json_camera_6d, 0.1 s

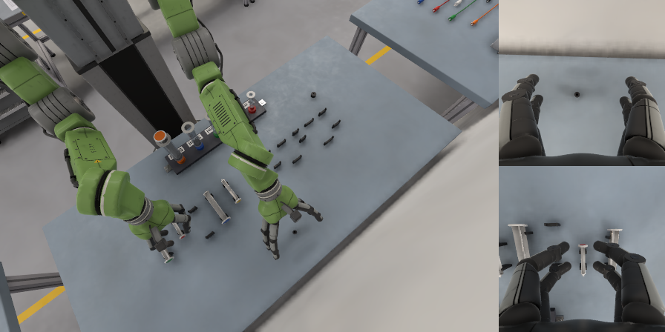R -199 174 598, 20 51 84, -78 60 -18, 35, tips 18 -26 146, 18 25 147, -18 26 147, -18 -26 147. L 116 172 585, 45 75 49, -79 59 -18, 126, tips 18 74 147, 18 -73 147, -18 -73 147, -18 73 147. Base. Camera 675, -7 -37 -93
{"right": {"position": [-0.199, 0.174, 0.598], "rotation": [0.590, 0.618, -0.520, -0.782, 0.597, -0.177], "gripper": 0.035, "thumb": [0.018, -0.026, 0.146], "index": [0.018, 0.025, 0.147], "middle": [-0.018, 0.026, 0.147], "ring": [-0.018, -0.026, 0.147]}, "left": {"position": [0.116, 0.172, 0.585], "rotation": [0.424, 0.305, -0.852, -0.785, 0.593, -0.179], "gripper": 0.126, "thumb": [0.018, 0.074, 0.147], "index": [0.018, -0.073, 0.147], "middle": [-0.018, -0.073, 0.147], "ring": [-0.018, 0.073, 0.147]}, "base": [0.000, 0.000, 0.000]}

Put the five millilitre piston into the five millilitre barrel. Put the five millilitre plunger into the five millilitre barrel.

{"right": {"position": [-0.197, 0.177, 0.597], "rotation": [0.590, 0.617, -0.521, -0.782, 0.598, -0.177], "gripper": 0.035, "thumb": [0.018, -0.026, 0.146], "index": [0.018, 0.025, 0.147], "middle": [-0.018, 0.026, 0.147], "ring": [-0.018, -0.026, 0.147]}, "left": {"position": [0.126, 0.178, 0.585], "rotation": [0.424, 0.305, -0.853, -0.785, 0.593, -0.179], "gripper": 0.108, "thumb": [0.018, 0.062, 0.147], "index": [0.018, -0.061, 0.147], "middle": [-0.018, -0.061, 0.147], "ring": [-0.018, 0.062, 0.147]}, "base": [0.000, 0.000, 0.000]}
